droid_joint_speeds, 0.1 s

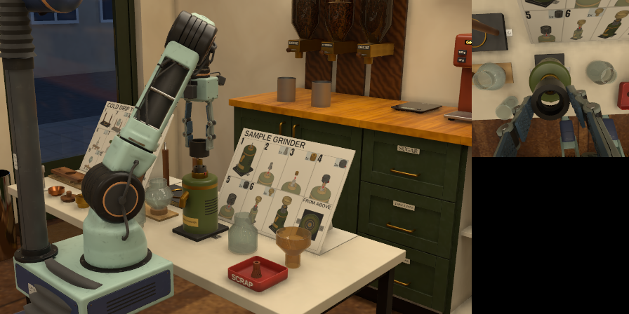R joints 17 31 64 86 -27 81 -145, 472 219 276, 0 0 -100, 22 -98 0, 57. Torso joints 245. Base. Camera -605 -959 656, 70 67 -26, 69 -72 0

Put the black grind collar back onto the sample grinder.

[0.00, 0.01, -0.01, 0.03, -0.01, -0.03, 0.00, 0.64, 0.000, 0.000, 0.000, 0.00]
